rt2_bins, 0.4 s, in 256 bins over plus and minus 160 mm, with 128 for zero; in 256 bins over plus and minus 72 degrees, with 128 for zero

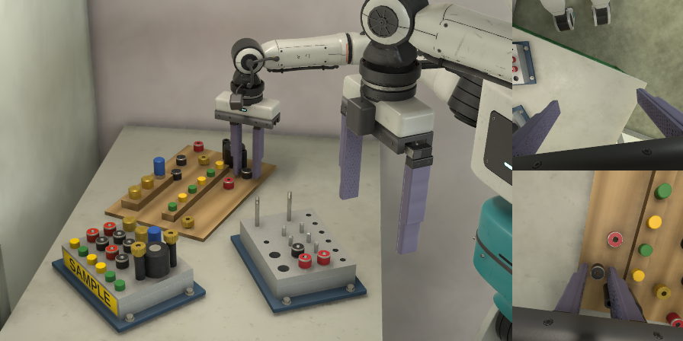R 304 -654 27, 0 0 -100, 69 -73 0, 33. L 437 57 344, 0 0 -100, 0 100 0, 128. Base. Camera 946 826 894, -36 -80 -47, -91 40 1

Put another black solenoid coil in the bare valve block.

0 128 128 128 128 128 128 231 128 128 128 128 128 128 0 128 128 128
